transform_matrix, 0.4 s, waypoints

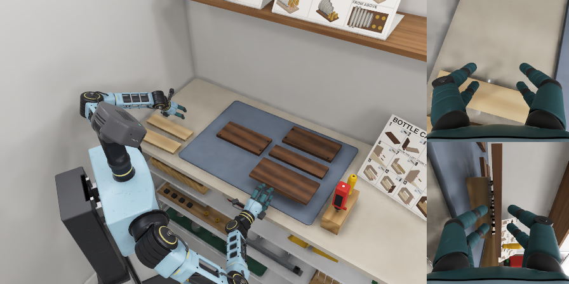R 551 -1 72, 86 50 0, 0 -1 100, 32, tips 19 -24 131, 19 24 131, -19 24 131, -19 -24 131. L 380 644 79, 41 40 -82, 71 -71 0, 70, tips 19 43 131, 19 -43 131, -19 -43 131, -19 43 131. Base. Camera 82 -797 1291, 22 67 -71, 92 -39 -8
right matrix: -0.503 0.004 0.865 0.551 0.865 -0.005 0.503 -0.001 0.006 1.000 -0.001 0.072; gripper: 0.032; thumb: 0.019 -0.024 0.131; index: 0.019 0.024 0.131; middle: -0.019 0.024 0.131; ring: -0.019 -0.024 0.131
left matrix: 0.580 0.705 0.407 0.380 0.579 -0.709 0.403 0.644 0.573 0.002 -0.819 0.079; gripper: 0.070; thumb: 0.019 0.043 0.131; index: 0.019 -0.043 0.131; middle: -0.019 -0.043 0.131; ring: -0.019 0.043 0.131
base: 0.000 0.000 0.000

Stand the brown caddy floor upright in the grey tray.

right matrix: -0.495 0.000 0.869 0.590 0.869 0.007 0.495 0.023 -0.006 1.000 -0.004 0.071; index: 0.019 0.025 0.131; middle: -0.019 0.024 0.132
left matrix: 0.581 0.705 0.406 0.380 0.578 -0.709 0.404 0.644 0.573 0.000 -0.820 0.079
